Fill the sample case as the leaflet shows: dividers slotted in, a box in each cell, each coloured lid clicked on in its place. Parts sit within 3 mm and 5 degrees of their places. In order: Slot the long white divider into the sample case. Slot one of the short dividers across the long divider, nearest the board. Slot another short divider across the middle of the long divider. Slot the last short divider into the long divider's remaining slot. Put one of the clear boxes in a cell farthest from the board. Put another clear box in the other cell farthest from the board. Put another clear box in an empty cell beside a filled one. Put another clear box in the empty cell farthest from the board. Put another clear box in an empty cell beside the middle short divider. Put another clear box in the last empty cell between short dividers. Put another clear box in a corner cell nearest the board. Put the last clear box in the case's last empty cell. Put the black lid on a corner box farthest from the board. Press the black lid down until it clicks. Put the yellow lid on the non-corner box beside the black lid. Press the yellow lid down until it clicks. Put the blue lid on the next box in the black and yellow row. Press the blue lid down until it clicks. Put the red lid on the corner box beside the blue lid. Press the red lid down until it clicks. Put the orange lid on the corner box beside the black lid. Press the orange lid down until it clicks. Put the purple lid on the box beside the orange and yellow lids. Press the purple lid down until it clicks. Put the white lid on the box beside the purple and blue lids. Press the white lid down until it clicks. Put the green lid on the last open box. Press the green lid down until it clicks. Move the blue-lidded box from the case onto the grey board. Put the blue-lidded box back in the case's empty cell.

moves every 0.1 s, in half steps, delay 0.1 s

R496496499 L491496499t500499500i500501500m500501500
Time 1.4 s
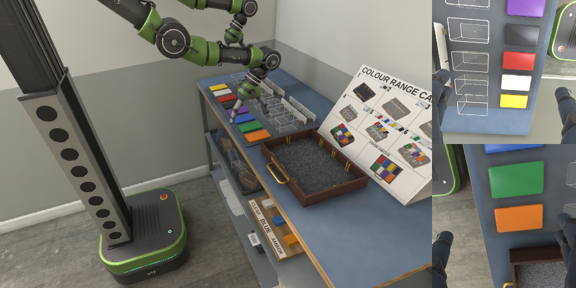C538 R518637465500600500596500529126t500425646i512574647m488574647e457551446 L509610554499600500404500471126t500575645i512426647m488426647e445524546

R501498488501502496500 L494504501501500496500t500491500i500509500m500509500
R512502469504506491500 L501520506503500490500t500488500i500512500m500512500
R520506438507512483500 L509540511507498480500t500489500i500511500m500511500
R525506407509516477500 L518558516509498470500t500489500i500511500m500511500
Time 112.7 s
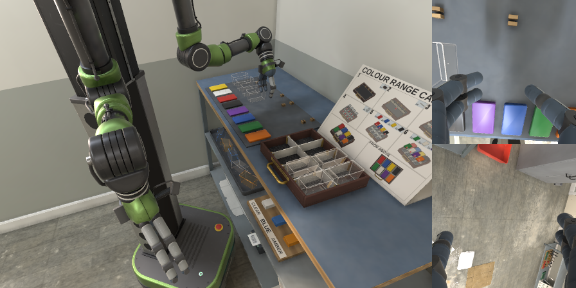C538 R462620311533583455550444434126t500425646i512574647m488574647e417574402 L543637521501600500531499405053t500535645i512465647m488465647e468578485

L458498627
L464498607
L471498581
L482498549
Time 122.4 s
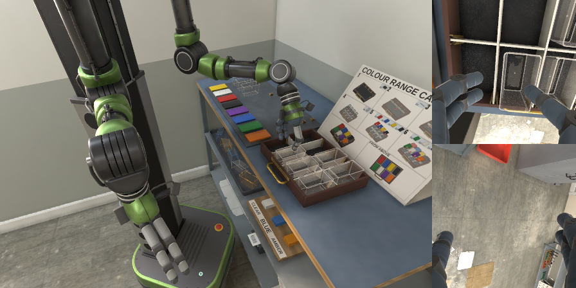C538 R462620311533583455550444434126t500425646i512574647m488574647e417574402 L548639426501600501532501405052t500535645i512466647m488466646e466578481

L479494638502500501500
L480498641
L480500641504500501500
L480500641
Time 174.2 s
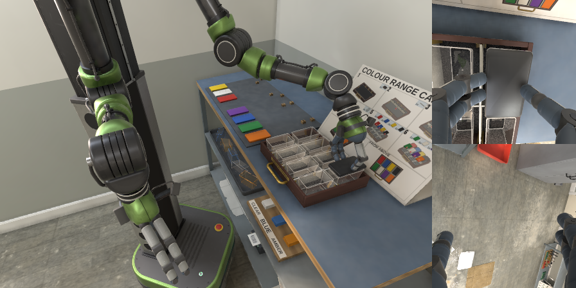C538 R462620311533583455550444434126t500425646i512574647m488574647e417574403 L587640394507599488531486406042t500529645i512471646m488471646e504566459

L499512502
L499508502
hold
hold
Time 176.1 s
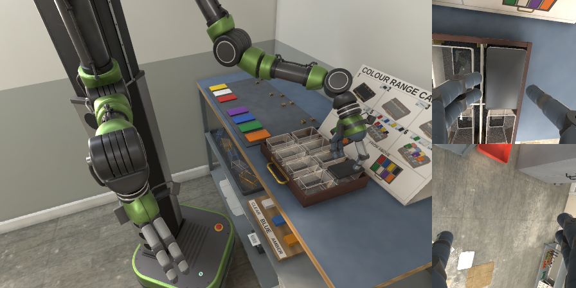C538 R462620311533583455550444434126t500425646i512574647m488574647e417574403 L587638394508599488531486406055t500537645i512465646m488464646e504566459

L499502494513500507500t500488500
L501504496513500509500t500489500i500512500m500511500
L500504493513500509500t500499500i500501500m500500501
L499506494513500509500t500499500i500501500m500500501
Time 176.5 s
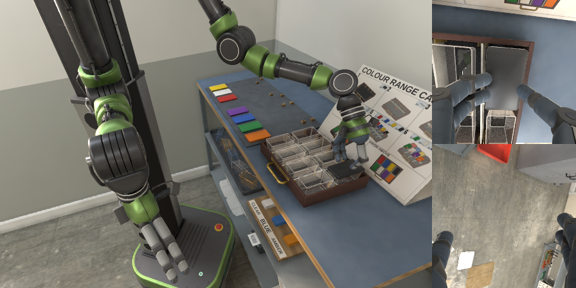C538 R462620311533583455550444434126t500425646i512574647m488574647e417574403 L587639393503600495531494405029t500523645i512478646m488477646e507564456

L498512496t500496500i500504500m500504500
L497520500t500496500i500504500
L498530503t500496500i500504500
L498534503t500499500i500501500m500501500
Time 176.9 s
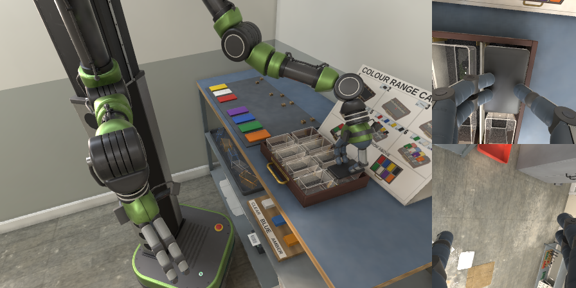C538 R462620311533583455550444434126t500425646i512574647m488574647e417574403 L587641393500600500531500405024t500521645i512480646m488479646e511560453

L496536505
hold
L496532505502500501500
Li500500501
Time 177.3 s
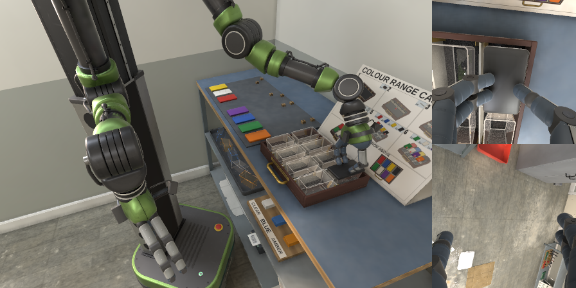C538 R461620312534583455550444434126t500425646i512574647m488574647e417574402 L587642392501600499531499405024t500520645i512480646m488479646e513558452

L495532506
hold
L495516506t500502501i500499501m500500501
L495486506t500509501i500493501m500494501
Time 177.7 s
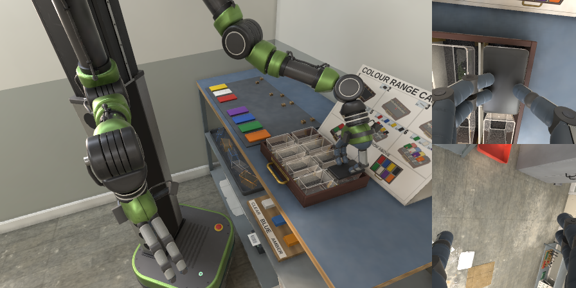C538 R461620311534583455550444434126t500425646i512574647m488574647e417574402 L587642392501600500531500405024t500520645i512479646m488478646e513558452

L492466514t500516501i500485501m500486501
L486456522t500518501i500483501m500484501
L473462547m500488500
L454480580502500501500
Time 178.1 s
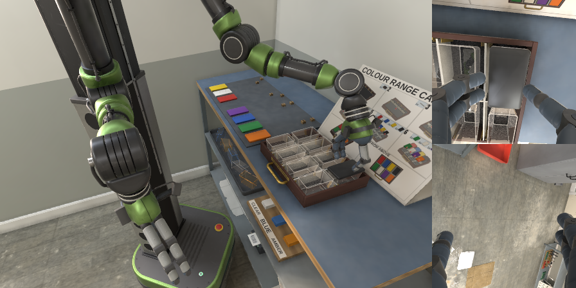C538 R463620311533583456550445434126t500425646i512574647m488574647e417574402 L586638394500600500531500405052t500535646i512466647m488466647e509562454

L442494608
L438502623
L436506626504500501500
L436506626
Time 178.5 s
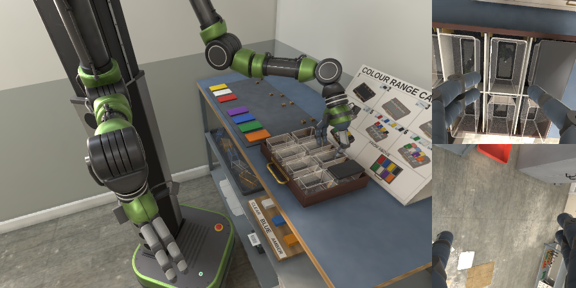C538 R462620311533583455550444434126t500425646i512574647m488574647e417574403 L577636412500600501531501405060t500539646i512463647m488462647e496570465

L436506626
L435506628503500502500
L433506627
L433506627503500502500
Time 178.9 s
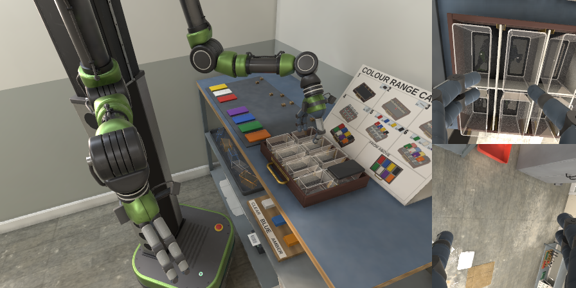C538 R462620311533583455550444434126t500425646i512574647m488574647e417574402 L566637433499600502531502405060t500539646i512463647m488462647e481576476

L433506627
L434506625504500501500
L434506625
L434506625504500501500
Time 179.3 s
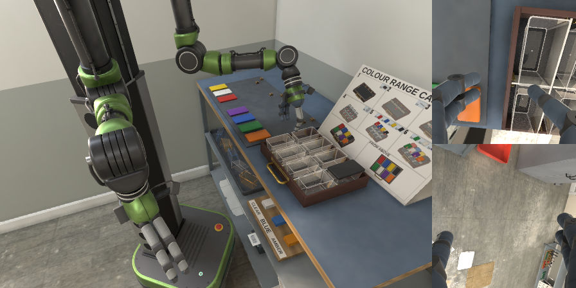C538 R462620311533583455550444434126t500425646i512574647m488574647e417574402 L555638454499600503531503405060t500539646i512463647m488462647e466578481

L433506627
L435506628504500501500
L436506626
L434508625506500502500
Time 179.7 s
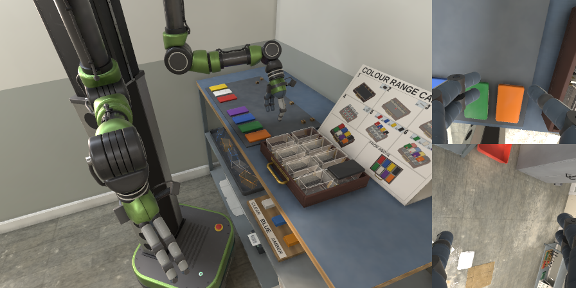C538 R462620311533583455550444434126t500425646i512574647m488574647e417574402 L544639476499600504531504405060t500539646i512463647m488462647e454577481

L434508625
L435508628505500504500
L435508628
L435508628505500504500
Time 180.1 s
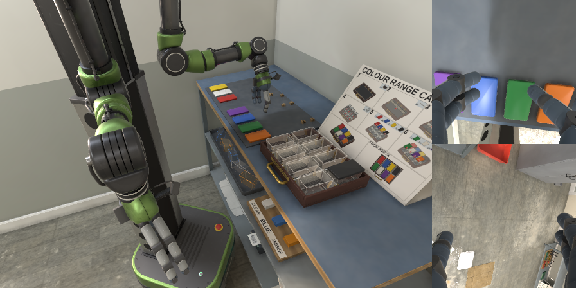C538 R462620311533583455550444434126t500425646i512574647m488574647e417574402 L533641497498600506531506405060t500539646i512463647m488462647e449577476

L436508626
L435508628506500502500
L435508628506500502500
L435508628506500502500
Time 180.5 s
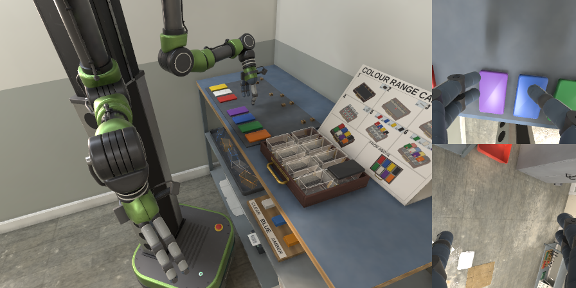C538 R462620311533583455550444434126t500425646i512574647m488574647e417574402 L522642518498600507531508405060t500539646i512463647m488462647e453577473

L435506628509500504500
L435506628514500505500
L435506628517500507500
L435508628517500507500
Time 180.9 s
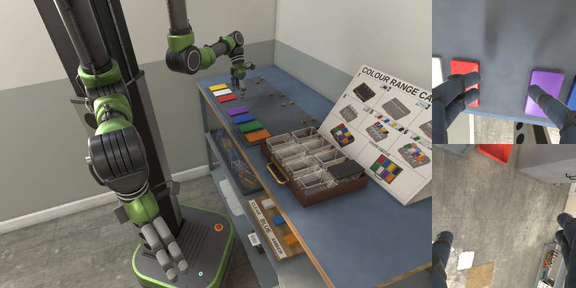C538 R462620311533583455550444434126t500425646i512574647m488574647e417574402 L511643539497599512531513406060t500539646i512463647m488462647e460578476

L436508629515500506500
L436506629511500505500
L435506631509500504500
L434506630
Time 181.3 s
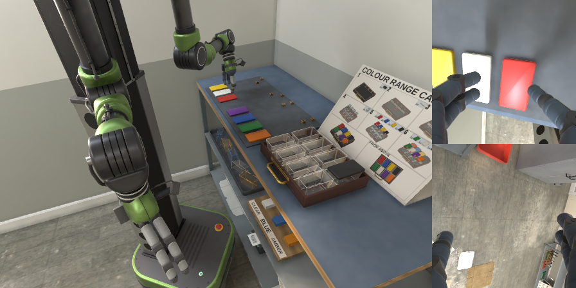C538 R462620311533583455550444434126t500425646i512574647m488574647e417574402 L500645560494598519531520407060t500539646i512463647m488462647e465578484

L435506628503500502500
L438504623497500500500
L447502605491500499500
L458500578488500496500
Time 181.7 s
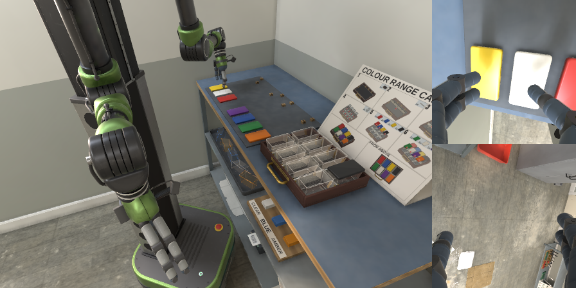C538 R462620312533583455550444434126t500425646i512574647m488574647e417574402 L489646581494598519531520407060t500539646i512463647m488462647e468576501

L473500547488500496500
L486498522
hold
hold
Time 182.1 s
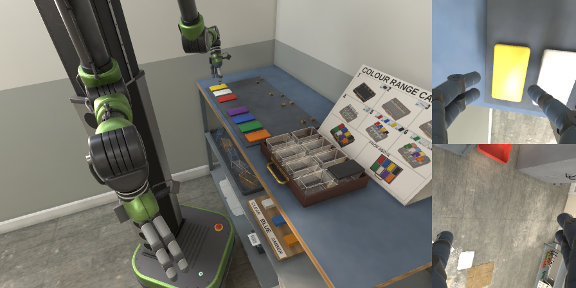C538 R462620312533583455550444434126t500425646i512574647m488574647e417574402 L485646589496599513531514406060t500539646i512463647m488462647e469572514

hold
hold
L498512499496500499500
L498528499490500497500
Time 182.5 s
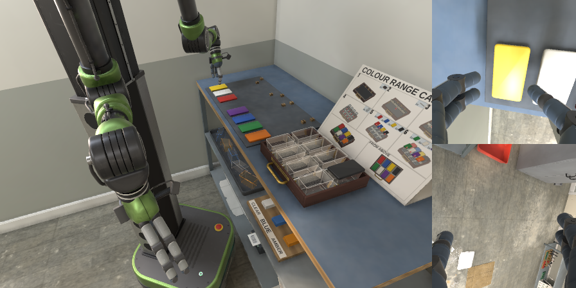C538 R462620312533583455550444434126t500425646i512574647m488574647e417574402 L485646589496599513531514406060t500539646i512463647m488462647e469572515

L499542502482500494500
L499548502479500492500
L498544499482500494500
L500536497
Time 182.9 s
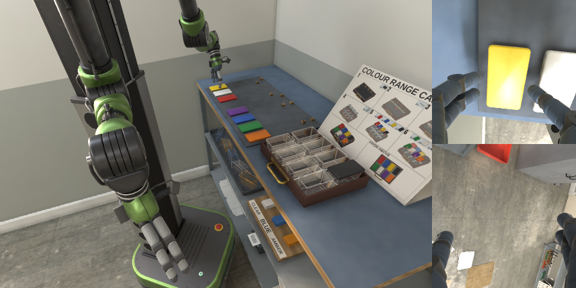C538 R462620312533583455550444434126t500425646i512574647m488574647e417574402 L485653589499600503531503405060t500539646i512463647m488462647e469569522

L500522497
L500510497498500499500
hold
Li500499500
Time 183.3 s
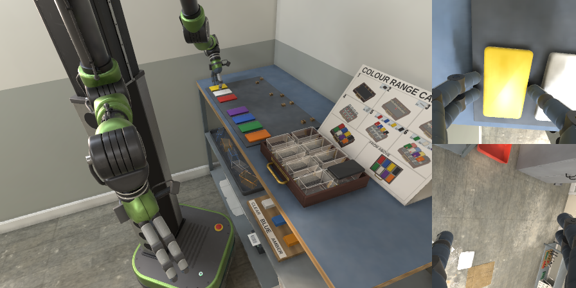C538 R462620312533583455550444434126t500425646i512574647m488574647e417574402 L485657589500600500531500405060t500539646i512463647m488462647e469566528

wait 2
Lt500495500i500505500m500505500
hold
Lm500505500
Lt500495500i500505500m500505500
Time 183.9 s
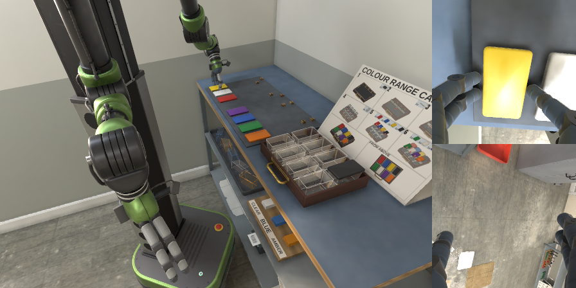C538 R462620312533583455550444434126t500425646i512574647m488574647e417574402 L485657589500600500531500405056t500536646i512464647m488464647e469566528

Lt500499500i500505500m500501500
Li500501500
Lt500494498i500503499m500504499
Lt500489498i500507499m500507499
Lt500486497i500510498m500510498
Lm500511498
L500494497504500501500i500511498
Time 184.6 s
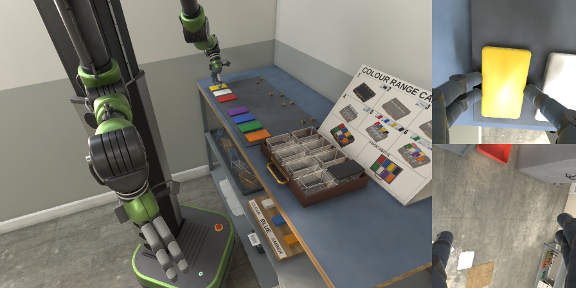C538 R462620312533583455550444434126t500425646i512574647m488574647e417574402 L485657589500600500531500405051t500533645i512465646m488466646e469566528

L500480497510500503500
L500462493518500506500
L503444490527500510500
L511442471532500511500t500490498i500508499m500509499
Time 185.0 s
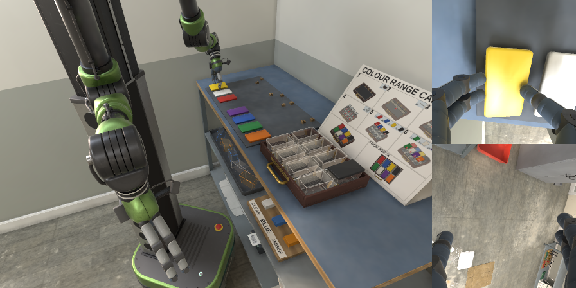C538 R462620312533583455550444434126t500425646i512574647m488574647e417574402 L485654589498600506531507405042t500529644i512470646m488470646e469568523

L525448449530500509500t500489498
L539462422523500506500
L551474401
L559484387
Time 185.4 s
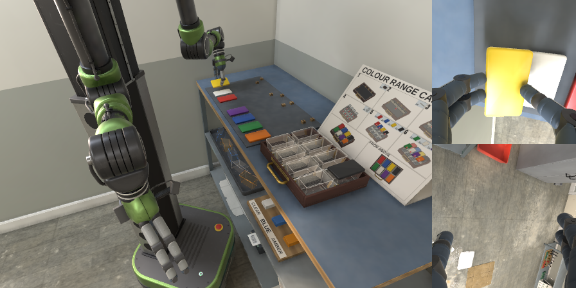C538 R462620312533583455550444434126t500425646i512574647m488574647e417574402 L489646581493597522530523408042t500529645i512470646m488470646e469575504

L562488380500500500500
L563490378497500498500
L563488378494500498500
L563488378491500496500
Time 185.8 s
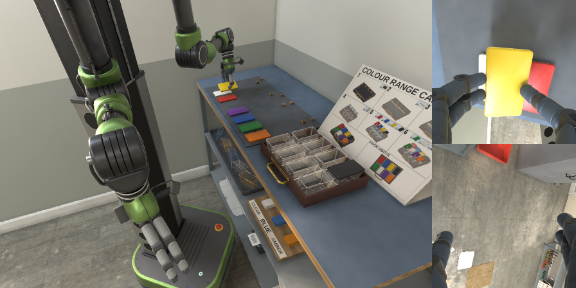C538 R462620312533583455550444434126t500425646i512574647m488574647e417574402 L500644561492597523530524408042t500529645i512470646m488470646e466578487

L563490378486500495500
L562490380485500494500
L564490381480500493500
L564490381476500492500
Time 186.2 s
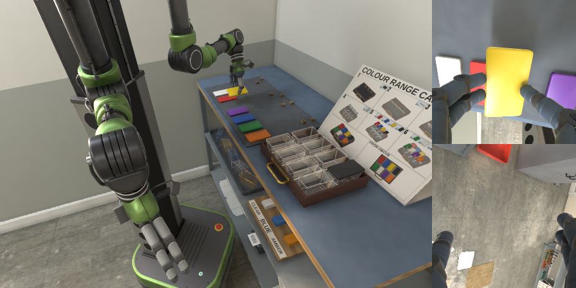C538 R462620311533583455550444434126t500425646i512574647m488574647e417574402 L512642541494599516531517406042t500529645i512470646m488470646e461578478

L564490381471500489500
L564490381471500489500
L564488381473500490500
L564488381479500492500
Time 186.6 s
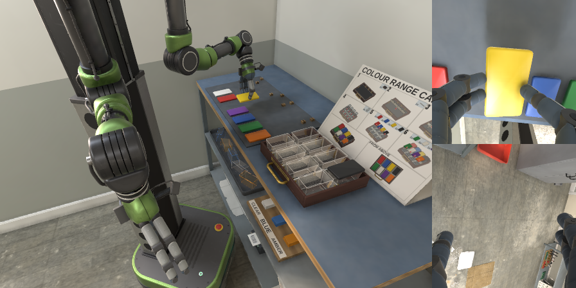C538 R462620311533583455550444434126t500425646i512574647m488574647e417574402 L523640520499600502531502405042t500529645i512470646m488470646e458577475

L565488382485500494500
L565490379
L565490379492500497500
L566490378
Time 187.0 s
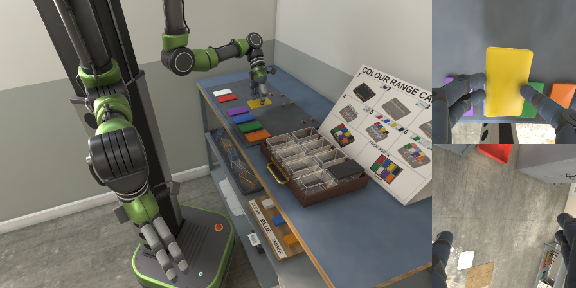C538 R462620311533583455550444434126t500425646i512574647m488574647e417574402 L534638500501600494531494405042t500529645i512470646m488470646e454577476

L566488378495500496500
L566490378495500496500
L565490379
L567490380495500496500
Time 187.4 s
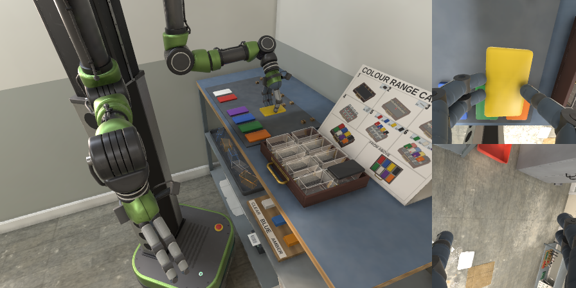C538 R462620311533583455550444434126t500425646i512574647m488574647e417574402 L545637480502600493531492405042t500529645i512470646m488470646e455577479

L566490378494500498500
L568492379
L566496378494500498500
L568498379
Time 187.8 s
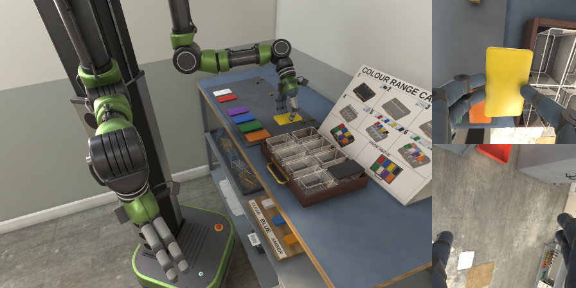C538 R462620311533583455550444434126t500425646i512574647m488574647e417574402 L557636459502600491531490405042t500529645i512470646m488470646e462578482

L568498379495500496500
L568502379
L564508381
L557512393497500498500
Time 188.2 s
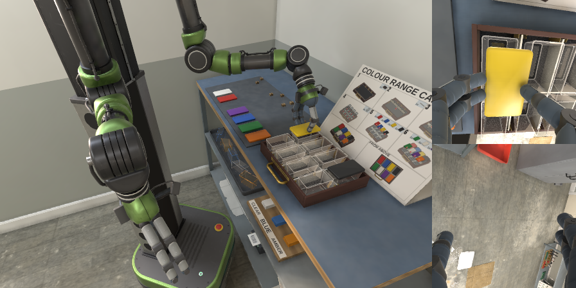C538 R462620311533583455550444434126t500425646i512574647m488574647e417574402 L568636439503599489531489406042t500529645i512470646m488470646e475577480

L546512415
L533510445
L518504471
hold
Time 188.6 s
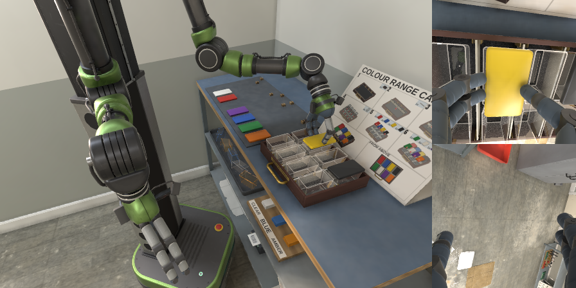C538 R462620311533583455550444434126t500425646i512574647m488574647e417574402 L576638425503599488531488406042t500529645i512470646m488470646e486575475

hold
L497500500498500499500
hold
hold
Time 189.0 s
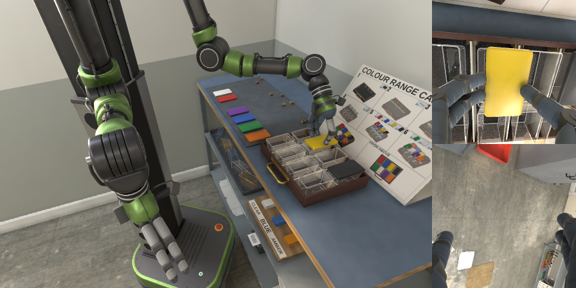C538 R462620311533583455550444434126t500425646i512574647m488574647e417574403 L576638425504599487531487406042t500529645i512470646m488470646e487575474

L508498476
L515498449498498499500
L521498426
L521500424
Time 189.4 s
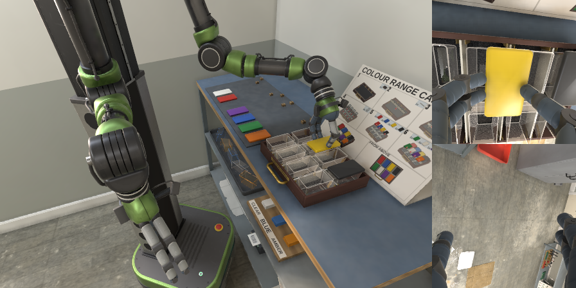C538 R462620311533583455550444434126t500425646i512574647m488574647e417574402 L578638420504599487531486406042t500529645i512470646m488470646e489574473

L514506446
L505510472
L500514493
L497516500
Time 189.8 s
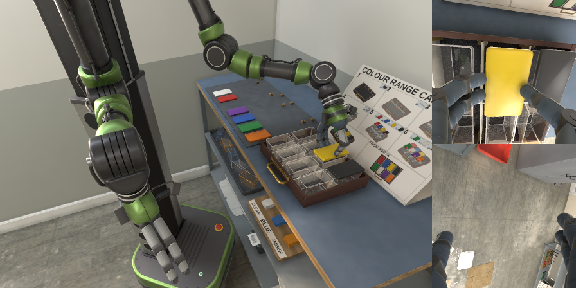C538 R462620311533583455550444434126t500425646i512574647m488574647e417574402 L580640411504599487531486406042t500529645i512470646m488470646e494572469

L499516502
L499514502
hold
hold
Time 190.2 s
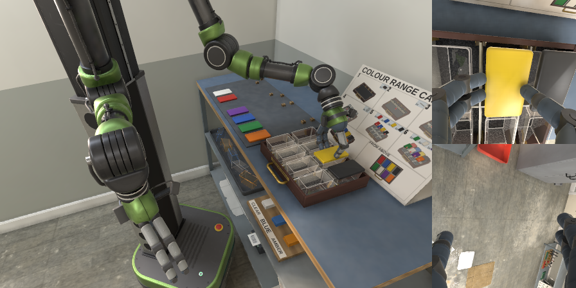C538 R462620311533583455550444434126t500425646i512574647m488574647e417574403 L581642411505599486531485406042t500529645i512470646m488470646e495572469

hold
hold
hold
L498492503
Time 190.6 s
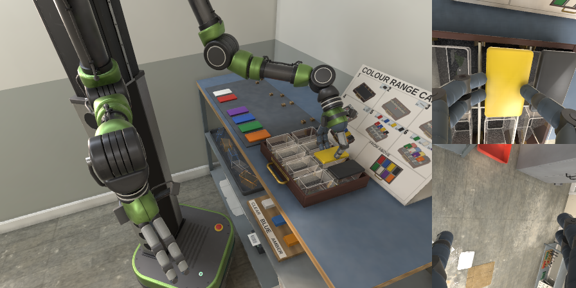C538 R462620311533583455550444434126t500425646i512574647m488574647e417574402 L581642411505599486531485406042t500529645i512471646m488471646e495572469

L496478509
L487474535
L479478564
L474490577
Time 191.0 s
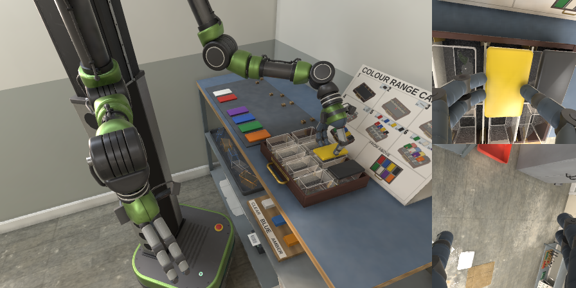C538 R462620311533583455550444434126t500425646i512574647m488574647e417574402 L580639414505599486531486406042t500529645i512471646m488471646e493572469

L476494571
L483498547
hold
hold
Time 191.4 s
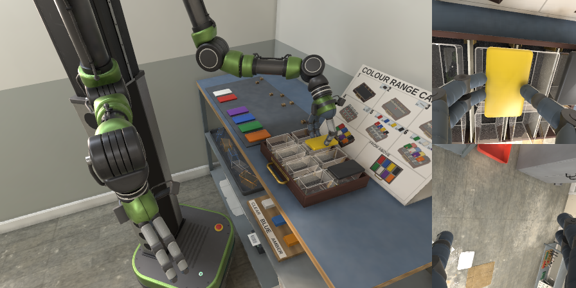C538 R462620312533583455550444434126t500425646i512574647m488574647e417574403 L576638424505599486531485406042t500529645i512471646m488471646e487575474

L499500502502500501500
hold
hold
L506498475
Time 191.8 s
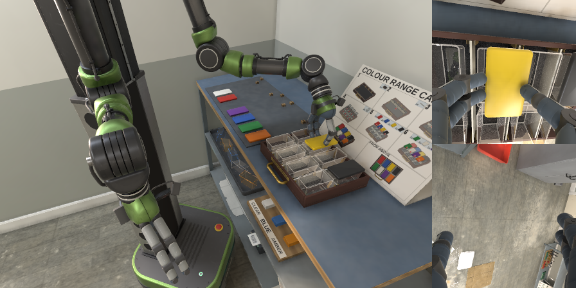C538 R462620311533583455550444434126t500425646i512574647m488574647e417574402 L576639425504599487531486406042t500529645i512471646m488471646e486575475

L513500448501500498500
L521500426
L522500425
L515504445
